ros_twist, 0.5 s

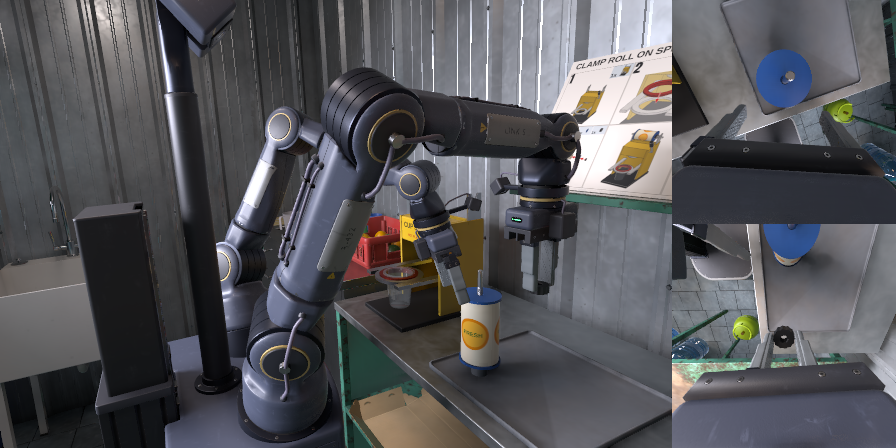R 449 -315 251, 0 0 -100, 100 6 0, 30. L 416 -151 192, 22 -18 -96, -41 -91 8, 106. Base. Camera -87 -753 493, 39 90 -21, 91 -41 -6

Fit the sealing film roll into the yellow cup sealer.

right_twist: {linear: {x: 0.009, y: 0.079, z: 0.003}, angular: {x: 0.00, y: 0.00, z: 0.72}}
right_gripper: {position: 0.023}
left_twist: {linear: {x: -0.066, y: 0.051, z: -0.037}, angular: {x: -0.37, y: -0.50, z: -0.30}}
left_gripper: {position: 0.106}
cmd_vel: {linear: {x: 0.000, y: 0.000}, angular: {z: 0.000}}
